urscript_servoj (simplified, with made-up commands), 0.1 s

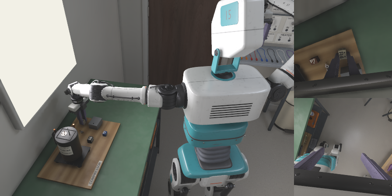R joints -13 141 58 97 -33 108 -130, 305 -214 535, 0 0 -100, 0 -100 0, 128. L joints 85 77 -121 50 -66 63 26, 353 702 36, 0 0 -100, 85 -52 0, 24. Torso joints 397. Base. Camera -724 406 1090, 76 -8 -64, -10 -99 0
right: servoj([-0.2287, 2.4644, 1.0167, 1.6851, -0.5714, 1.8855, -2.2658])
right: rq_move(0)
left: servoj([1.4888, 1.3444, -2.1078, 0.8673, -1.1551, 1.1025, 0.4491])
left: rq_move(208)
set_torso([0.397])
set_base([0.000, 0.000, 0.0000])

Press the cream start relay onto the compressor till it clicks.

right: servoj([-0.2280, 2.4633, 1.0167, 1.6861, -0.5714, 1.8856, -2.2656])
left: servoj([1.5575, 1.3859, -2.0946, 0.9146, -1.2250, 1.1535, 0.4773])
left: rq_move(229)
